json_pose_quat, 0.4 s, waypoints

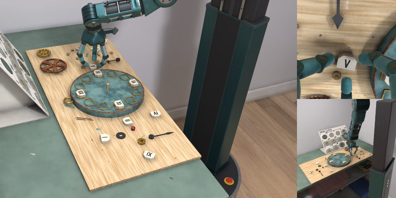R 355 -310 41, 0 0 -100, 71 70 0, 44, tips 0 -30 153, 26 15 153, -26 15 153. Base. Camera 1219 749 889, -61 -53 -60, -70 71 9
{"arm": {"position": [0.355, -0.310, 0.041], "rotation": [0.001, 0.384, 0.923, 0.001], "gripper": 0.044, "thumb": [0.000, -0.030, 0.153], "index": [0.026, 0.015, 0.153], "middle": [-0.026, 0.015, 0.153]}, "base": [0.000, 0.000, 0.000]}

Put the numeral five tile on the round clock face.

{"arm": {"position": [0.356, -0.310, 0.028], "rotation": [0.002, 0.385, 0.923, 0.000], "gripper": 0.035, "thumb": [0.000, -0.025, 0.153], "index": [0.021, 0.012, 0.153], "middle": [-0.021, 0.012, 0.153]}, "base": [0.000, 0.000, -0.001]}
